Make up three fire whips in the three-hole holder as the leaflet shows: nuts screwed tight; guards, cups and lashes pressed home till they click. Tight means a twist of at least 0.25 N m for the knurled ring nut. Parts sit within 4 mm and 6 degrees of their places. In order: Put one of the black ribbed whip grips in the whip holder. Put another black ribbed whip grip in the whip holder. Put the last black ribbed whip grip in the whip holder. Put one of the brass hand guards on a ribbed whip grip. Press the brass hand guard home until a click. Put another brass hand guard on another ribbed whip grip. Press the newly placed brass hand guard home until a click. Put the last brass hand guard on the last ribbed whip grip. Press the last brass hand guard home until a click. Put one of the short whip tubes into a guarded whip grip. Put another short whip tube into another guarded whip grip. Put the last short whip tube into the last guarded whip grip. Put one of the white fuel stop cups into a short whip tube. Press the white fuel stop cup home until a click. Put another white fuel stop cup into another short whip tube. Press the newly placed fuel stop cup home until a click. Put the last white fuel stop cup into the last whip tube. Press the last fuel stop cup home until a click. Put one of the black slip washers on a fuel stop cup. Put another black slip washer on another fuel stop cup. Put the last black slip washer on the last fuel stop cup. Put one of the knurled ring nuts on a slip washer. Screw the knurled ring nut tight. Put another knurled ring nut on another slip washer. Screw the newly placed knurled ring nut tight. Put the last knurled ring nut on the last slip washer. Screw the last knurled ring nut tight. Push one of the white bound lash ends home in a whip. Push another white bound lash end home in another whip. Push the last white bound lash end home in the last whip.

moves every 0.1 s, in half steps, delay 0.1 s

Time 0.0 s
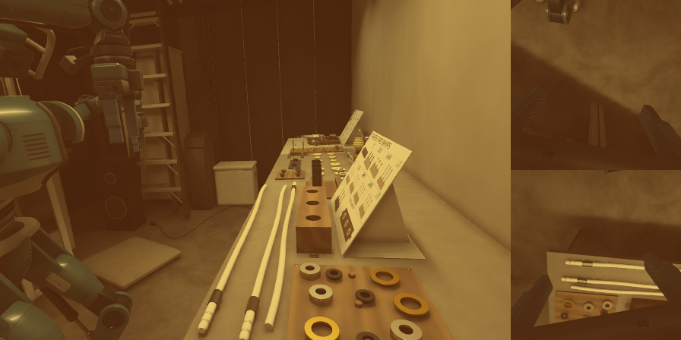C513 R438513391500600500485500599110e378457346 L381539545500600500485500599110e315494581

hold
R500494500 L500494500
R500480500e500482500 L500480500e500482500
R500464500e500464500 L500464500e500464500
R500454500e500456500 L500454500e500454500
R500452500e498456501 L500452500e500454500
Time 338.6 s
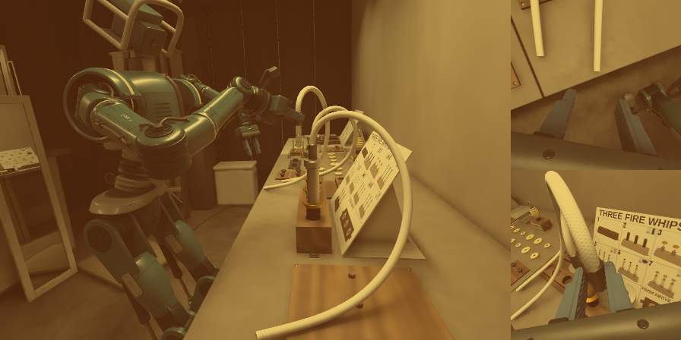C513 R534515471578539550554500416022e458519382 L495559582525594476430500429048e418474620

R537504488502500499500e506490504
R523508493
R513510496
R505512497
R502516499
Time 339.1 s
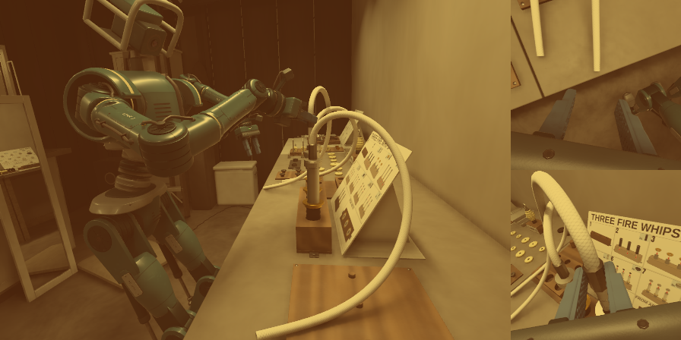C513 R542517469578538550554500416022e459518382 L495559582524594476430500429048e418474620

R500520500
R500530500
R500540500
R500550500
R500554500
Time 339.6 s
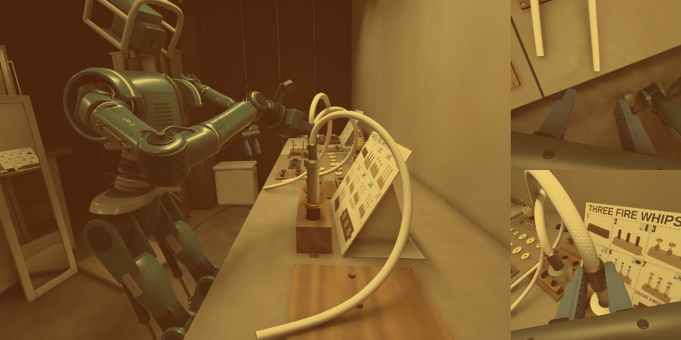C513 R542526469578538550554500416022e457522382 L495559582524594476430500429048e418474620

R500544500
R500530500
R500518500
R500510500
R500508500
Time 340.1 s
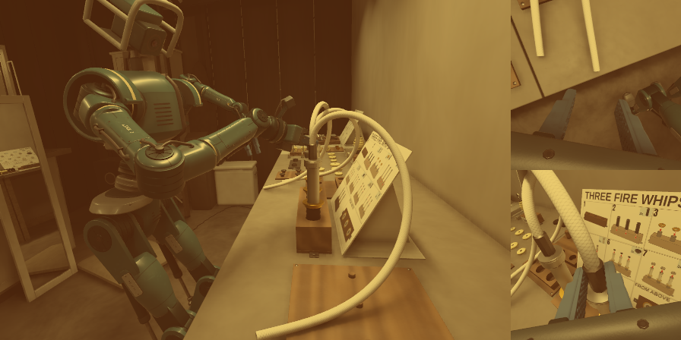C513 R542535469578538550554500416022e454528383 L495559582525594476430500429048e418474620

hold
hold
hold
hold
hold
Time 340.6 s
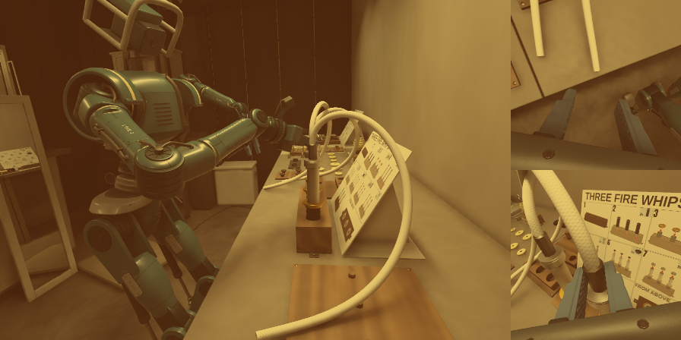C513 R542535469578537550554500416022e454528383 L495559582525594476430500429048e418474620

hold
hold
hold
hold
hold
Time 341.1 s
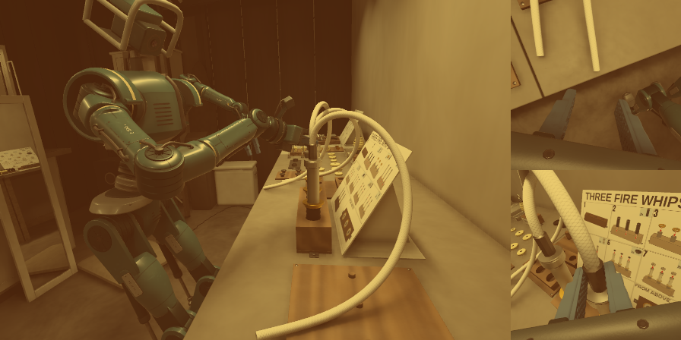C513 R542535469578537550554500416022e454528383 L495559582525594476430500429048e418474620

hold
hold
R500516500
R500524500e497504499
R500530500e497502499
R502534499e496508502
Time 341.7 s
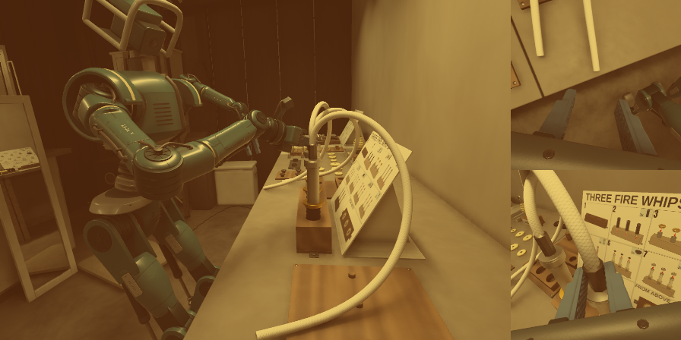C513 R542535469578536551554499416022e454528383 L495559582525594476430500429048e418474620

R504536498e496512504
R504534498e497508504
R504526498e501502502
R502518499e503498501
R502512499e504496500
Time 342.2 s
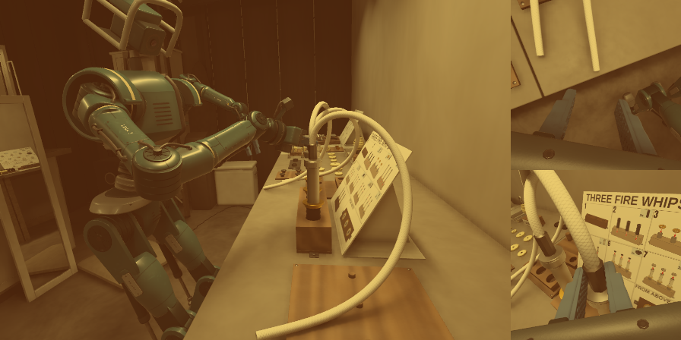C513 R542535469578536551555499416022e453529383 L495559582525594476430500429048e418474620

R502506499e504494500
Re503496501
hold
hold
R500500500
R499494498
